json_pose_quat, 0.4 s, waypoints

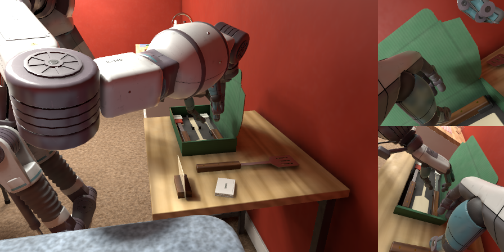R 602 -205 202, 1 1 -100, 27 96 1, 51, tips 22 22 153, 30 93 155, 6 93 154. L 626 -9 116, 50 0 -87, -87 2 -50, 36, tips 21 -29 153, 30 -84 154, 5 -85 155. Base. Camera 367 -1022 502, 16 91 -38, 98 -18 -1
{"right": {"position": [0.602, -0.205, 0.202], "rotation": [0.003, 0.135, 0.991, 0.004], "gripper": 0.051, "thumb": [0.022, 0.022, 0.153], "index": [0.030, 0.093, 0.155], "middle": [0.006, 0.093, 0.154]}, "left": {"position": [0.626, -0.009, 0.116], "rotation": [0.185, -0.675, 0.690, -0.182], "gripper": 0.036, "thumb": [0.021, -0.029, 0.153], "index": [0.030, -0.084, 0.154], "middle": [0.005, -0.085, 0.155]}, "base": [0.000, 0.000, 0.000]}

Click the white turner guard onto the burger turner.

{"right": {"thumb": [0.022, 0.021, 0.153]}, "left": {"position": [0.625, -0.009, 0.119], "rotation": [0.186, -0.676, 0.690, -0.179], "gripper": 0.035, "thumb": [0.021, -0.030, 0.153], "index": [0.029, -0.085, 0.154], "middle": [0.006, -0.086, 0.155]}}
